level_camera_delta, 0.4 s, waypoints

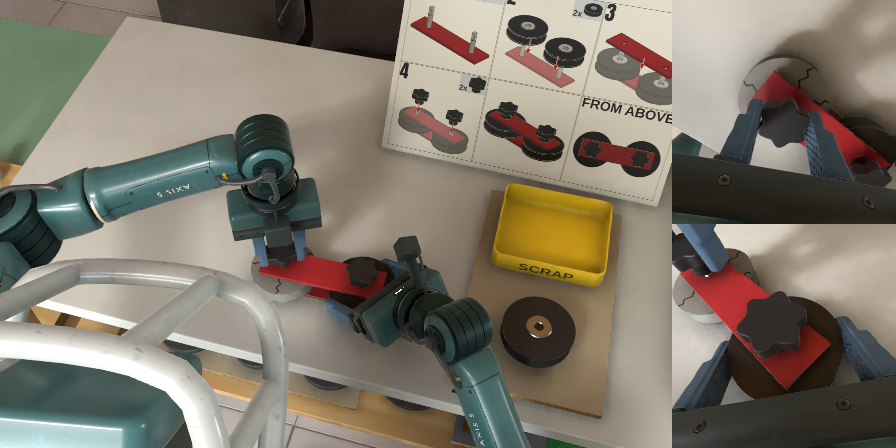R 4 902 569, -51 57 64, 78 0 62, 89. L -103 861 600, 0 100 1, 98 0 18, 38. Camera 922, -3 80 60, 100 3 0

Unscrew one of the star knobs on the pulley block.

R500500500500500500492 L500500500500388499495
